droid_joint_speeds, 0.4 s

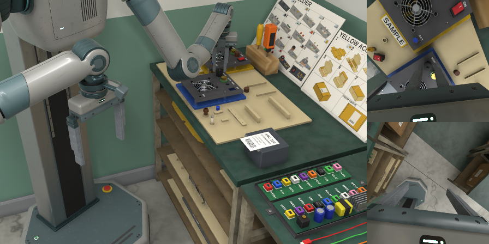R joints 66 49 -69 129 -100 102 -104, 467 -232 300, 0 0 -100, 0 -100 0, 128. L joints 28 10 90 107 -30 -113 -155, 210 660 84, 0 0 -100, 79 62 0, 36. Torso joints 841. Base. Camera 1230 -819 1027, -52 63 -57, 77 64 1

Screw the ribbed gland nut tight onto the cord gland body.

[0.00, 0.00, 0.00, 0.00, 0.00, 0.00, 0.00, 0.00, 0.17, 0.00, 0.13, 0.00, -0.18, 0.11, 0.47, 0.72, 0.001, 0.000, 0.000, 0.000]
